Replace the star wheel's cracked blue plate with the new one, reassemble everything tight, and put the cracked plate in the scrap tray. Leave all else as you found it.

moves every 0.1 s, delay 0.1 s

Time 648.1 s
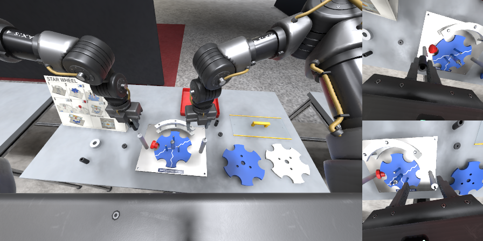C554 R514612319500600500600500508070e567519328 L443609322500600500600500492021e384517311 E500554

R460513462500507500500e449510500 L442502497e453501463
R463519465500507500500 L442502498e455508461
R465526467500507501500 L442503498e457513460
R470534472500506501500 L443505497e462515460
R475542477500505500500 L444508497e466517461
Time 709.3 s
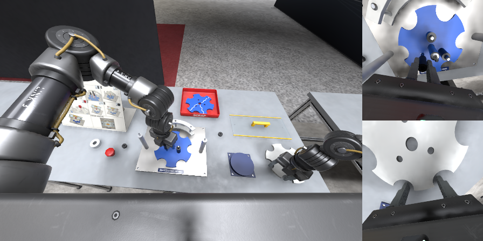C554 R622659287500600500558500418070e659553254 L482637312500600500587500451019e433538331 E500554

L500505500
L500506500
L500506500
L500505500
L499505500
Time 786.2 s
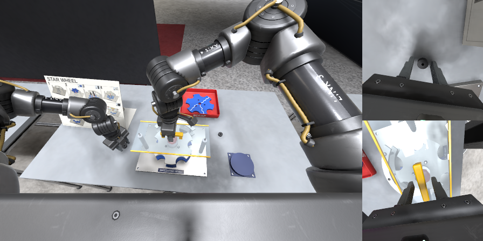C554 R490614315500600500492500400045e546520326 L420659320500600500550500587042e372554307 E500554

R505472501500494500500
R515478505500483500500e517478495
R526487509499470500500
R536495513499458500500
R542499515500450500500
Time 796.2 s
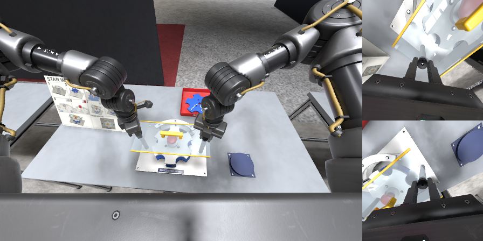C554 R527619312500600500579500439026e579523328 L452619318500600500522500402026e397523320 E500554

R499501500500561500500e498499500 L499502499500560500500e501500501
R499501500500561500500 L499502500500560500500
R499501500500560500500 L499502500500560500500
R499501500500560500500 L499502500500559500500
R499501500500560500500e499500500 L499502500500560500500e501500500
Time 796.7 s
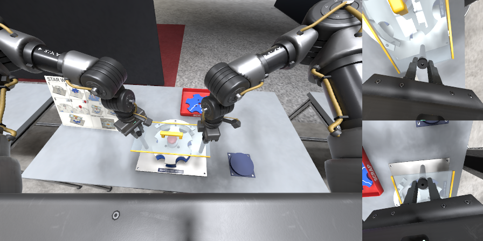C554 R527619312500600500485500401026e579524328 L452619318500600500426500432026e397524321 E500554

R499501500500560500500 L499502500501560500500
R499501500500556500500 L499502500501556500500
R499501500499537500500 L499502500500537500500
R499501500500515500500 L499502500500515500500
hold
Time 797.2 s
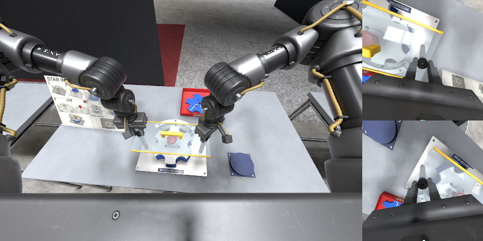C554 R527619312500600500422500438026e579523328 L452619318500600500400500500026e397524321 E500554

hold
R500500500 L500500500
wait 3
R500500500500500500510 L500500500500500500510
hold
hold
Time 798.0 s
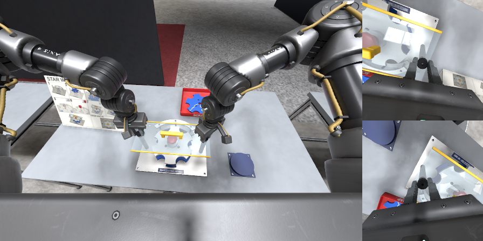C554 R527619312500600500422500438027e579523328 L452619318500600500400500500031e398524321 E500554

hold
R500500500500498500500 L500500500500498500500
R499500500500480500500 L500501500500480500500
R499501499500456500500 L499502500500457500500
R499501499500441500500 L499501500500442500500e500500500
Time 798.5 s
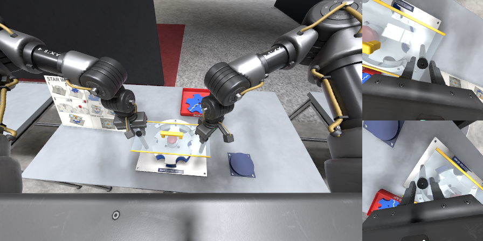C554 R527619312500600500443500418036e579524328 L452619318500600500404500472036e397524321 E500554

R500501500500437500500 L500500500500437500500
R500500500500436500500e501497500 L501500500500436500500
R501500500500437500500 L500500500500436500500
R500499500500436500500 L500500500500436500500e500499500
R500500500500437500500 L500500500500437500500
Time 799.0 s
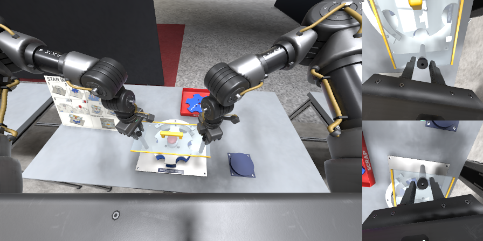C554 R527619312500600500549500413036e579524328 L452619318500600500484500401036e397524321 E500554

R500500500500436500500 L500500500500437500500
R500500500500437500500e499498499 L500500500500437500500e500498500
R500500500500436500500 L500500500500436500500
R500500500500436500500 L500499500501436500500
R500500499500436500500 L500499499501436500500e500499500
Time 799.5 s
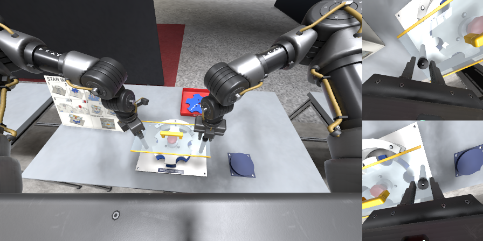C554 R527619312500600500600500507036e579524328 L452619318500600500582500442036e397524321 E500554

R500500500500437501500 L500500500500436500500
R500500500500437501500e500497499 L500500500500436500500
R500500500500437500500 L500500500500437500500
R500500500500436500500 L500500500500437500500e501498500
R500500499500436500500 L500500499500436500500
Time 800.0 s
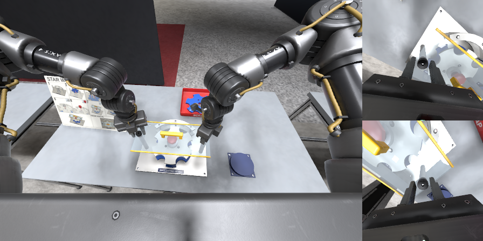C554 R527619312500600500538500593036e579523328 L452619318500600500587500549036e397524321 E500554

R500500500500436500500 L500499500500436500500
R500500500500436500500e499499500 L501500500500436500500e500499500
R500500500500436501500 L500500500500436500500
R500499500500436501500 L500500500500436500500
R500500500500436500500e500498500 L500500499500436499500e499498499
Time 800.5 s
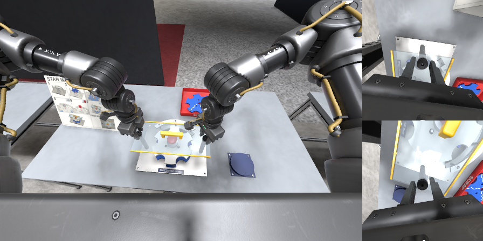C554 R527619312500600500433500574036e580523328 L452619318500600500494500600036e398524321 E500554

R500500500500436500500 L500500500500436500500
R500500500500436500500 L500499500500436500500
R500500499500438500500 L500500500500438500500
R501500500500457500500 L500500499500457500500
R500500500500481500500 L500500499500481500500
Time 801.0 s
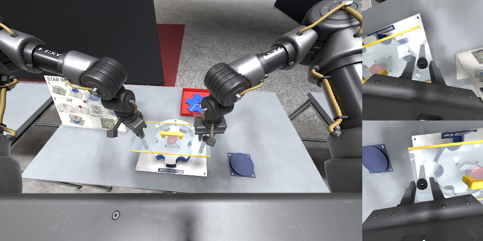C554 R527619312500600500402500481036e579524328 L452619318500600500411500546036e398524321 E500554

R500500500500496500500
hold
hold
R500500500500500500465 L500500500500500500464
hold
hold
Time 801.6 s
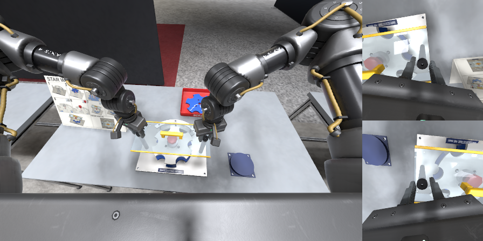C554 R527619312500600500403500477025e579524328 L452619318500600500410500543029e398524321 E500554

hold
hold
hold
R499500499500510500500e498496499 L500500500500509500500e500497500
R499500499500533500500 L500500500500532500500
R499500499500552500500 L500500500500553500500
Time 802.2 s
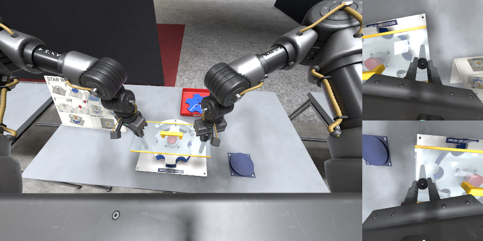C554 R527619312500600500401500487024e579523328 L452619318500600500414500551024e398523321 E500554

R499500499500562500500 L500500500500562500500e500499500
R499500499500565500500 L500500500500564500500
R499500499500565500500e499499500 L500500500500564500500
R499500499500564500500 L500500500500563500500
R499500499500564500500 L500500500500564500500e501499500
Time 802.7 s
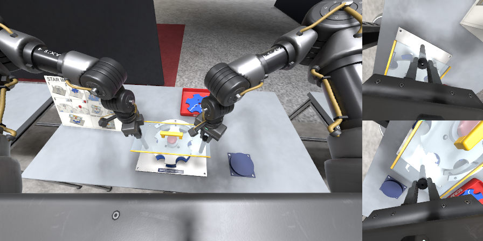C554 R527619312500600500441500581024e579523328 L452619318500600500505500600024e397524320 E500554

R498500499500564500500 L500500499500564500500
R498500499500564500500 L500500499500564500500
R498500500500565500500e499499500 L500500499500564500500
R498500500500564500500 L500500499500563500500e502499500
R498500500500564500500 L500500499500563500500
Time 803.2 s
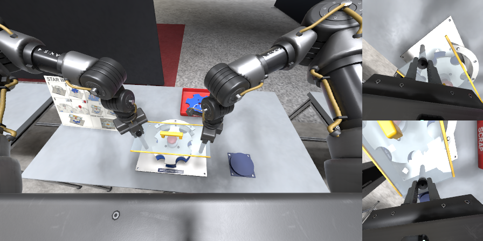C554 R527619312500600500547500588024e579523328 L452619318500600500592500538024e397524320 E500554

R499500500500565500500 L500500499500564500500
R499500500500565500500e500500500 L499500499500564500500e501499500
R499500500500565500500 L499500499501564500500
R499500500500565500500 L499500499501564500500
R499500500500565500500 L499500499500565500500
